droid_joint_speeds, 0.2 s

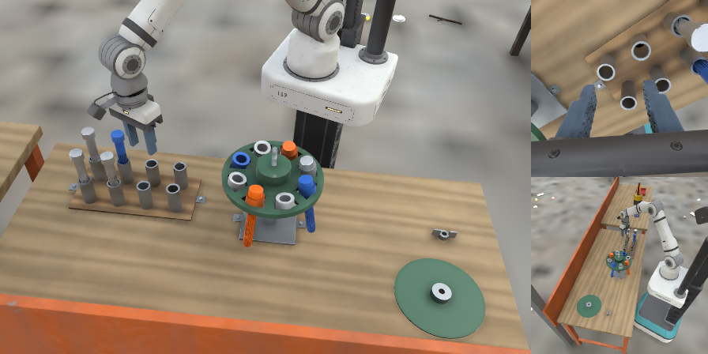R joints 22 37 90 3 55 -14, 606 -208 238, 0 5 -100, -16 -99 -5, 45. Torso joints 523. Base. Camera 1254 348 992, -65 -25 -72, -41 91 4

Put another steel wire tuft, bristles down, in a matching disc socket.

[0.29, 0.27, -0.46, -0.15, 0.14, -0.20, 0.59, 0.000, 0.000, 0.000, 0.00]
